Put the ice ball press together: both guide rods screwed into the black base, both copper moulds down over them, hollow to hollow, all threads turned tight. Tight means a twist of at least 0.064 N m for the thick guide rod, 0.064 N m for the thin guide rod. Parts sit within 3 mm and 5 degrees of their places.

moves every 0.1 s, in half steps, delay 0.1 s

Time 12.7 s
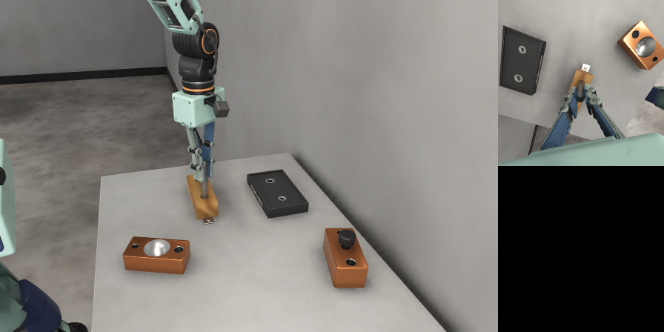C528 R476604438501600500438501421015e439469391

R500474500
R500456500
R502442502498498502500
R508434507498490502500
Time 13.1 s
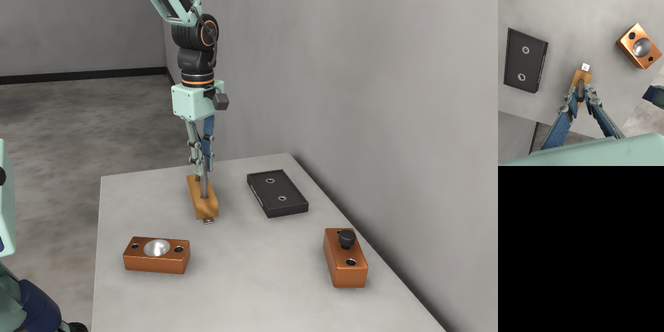C528 R476598438501600500438501421015e434466389

R519438512500478500500
R547452531500454500500
R574468550500430500500
R590490561500420502500
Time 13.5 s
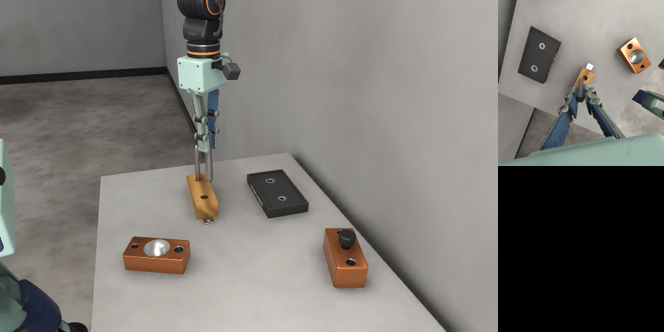C528 R483585443500600500461500408015e438468388

R590504561502420500500
R590514561502418498500
R586522560502418498500
R579534555502422498500
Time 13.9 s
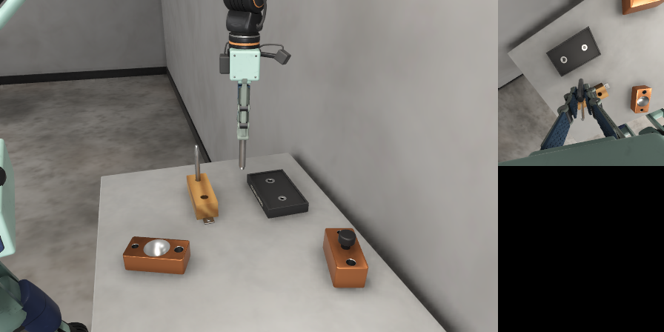C528 R502587456499600499520499402015e455485393

R569542547504430497500
R545542531504450497500
R524538515502470498500
R508526507
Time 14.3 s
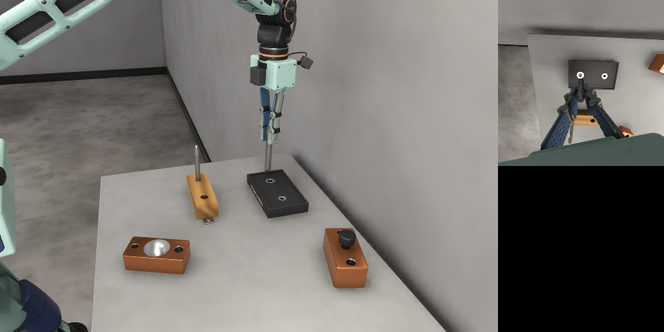C528 R515595464499600500560500420015e463499399

R503514504
hold
hold
hold
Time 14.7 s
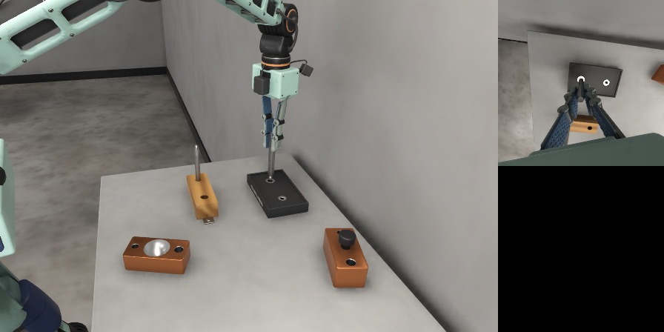C528 R515598465500600500563500422015e463500399

R498504498
R498508498500498500500
R500510500
R500508500
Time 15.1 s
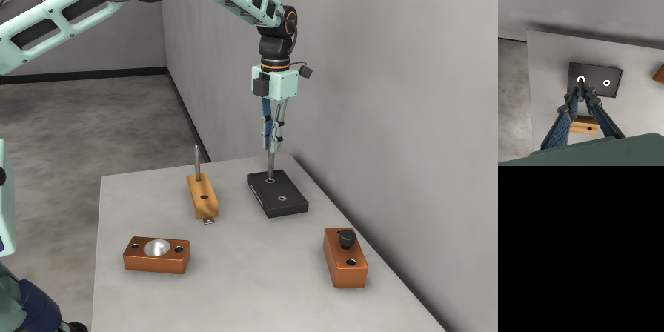C528 R515600464500600500563500423015e464501399

R500508500
R500506500500506500500
R500504500500536500500
R500504500500568500500
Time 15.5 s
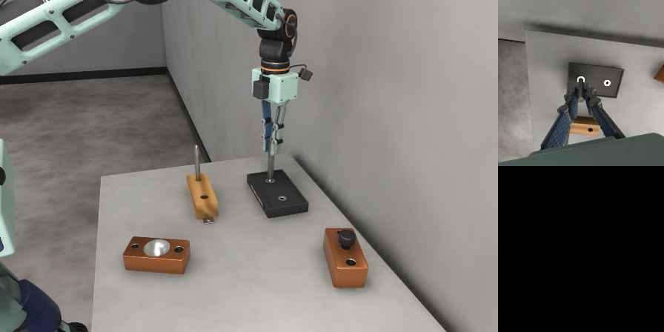C528 R515601464500600500554500416015e463501400

R500504500500592500500
R500504500500606500500e491492514
R500504500500612500500
R500504500500612500500
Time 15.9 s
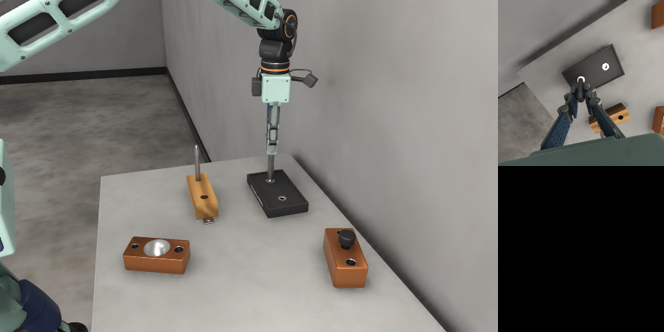C528 R515601464500600501483501401015e461498403

R500504500500612500500
R500504500498612500500
R500502500498612500500
R500502500498612500500
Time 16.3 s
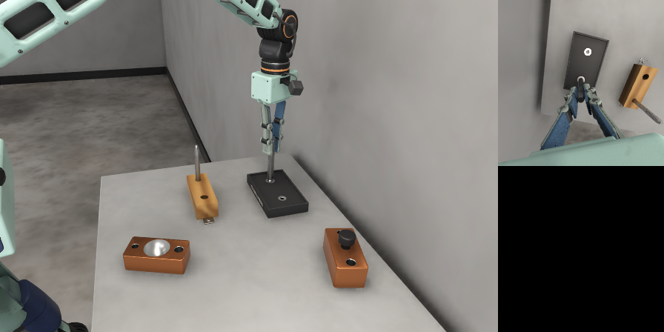C528 R515601465500600501416501446015e458496407

R500502500500612500500
R500502500500612500500
R500502500498612500500
R500502500498610500500
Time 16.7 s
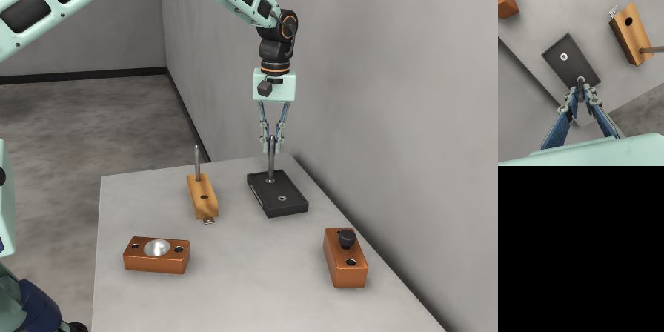C528 R515601465500600501404500527015e454495412

R500502500500610500500
R500502500500610500500
R500502500500610500500
R500502500498610500500
